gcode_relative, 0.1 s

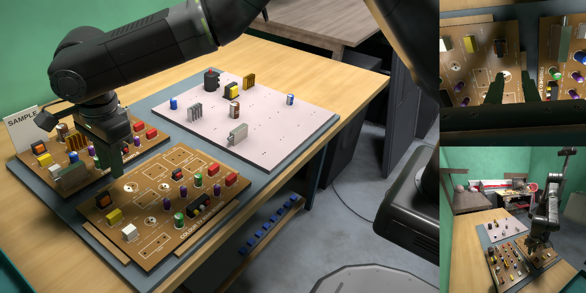R 597 411 848, 0 0 -100, 100 -2 0, 28. Camera 112 680 1291, 50 -62 -60, -77 -64 1

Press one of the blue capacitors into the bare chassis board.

G91 G1 X10.9 Y-24.3 Z0.4 A0.0 B0.0 C0.0 S31.6
